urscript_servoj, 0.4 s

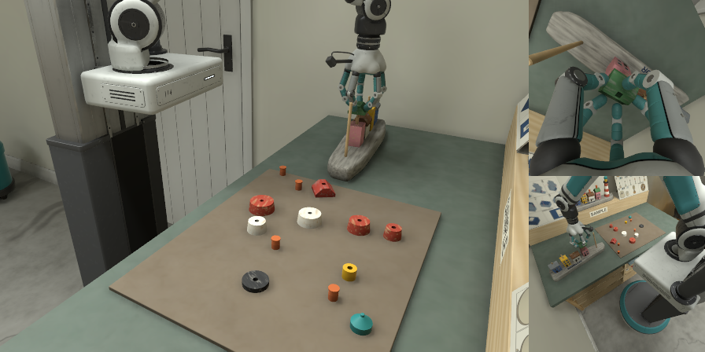R joints -32 35 95 1 50 -41, 545 304 980, -1 1 -100, 32 95 1, 46, tips 0 -33 146, 25 -8 144, 20 28 147, -15 21 144, -23 -8 144. Torso joints 730. Base. Camera 741 -794 1292, -36 82 -44, 91 41 1
servoj([-0.5505, 0.6146, 1.6545, 0.0222, 0.8731, -0.7111])
rq_move(181)
set_thumb([0.000, -0.033, 0.146])
set_index([0.025, -0.008, 0.144])
set_middle([0.020, 0.028, 0.147])
set_ring([-0.015, 0.021, 0.144])
set_little([-0.023, -0.008, 0.144])
set_torso([0.730])
set_base([0.000, 0.000, 0.0000])

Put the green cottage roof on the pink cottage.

servoj([-0.5512, 0.6620, 1.6574, 0.0231, 0.8232, -0.7119])
rq_move(205)
set_thumb([0.000, -0.028, 0.145])
set_middle([0.017, 0.020, 0.144])
set_little([-0.023, -0.007, 0.144])
set_base([0.000, 0.000, -0.0001])
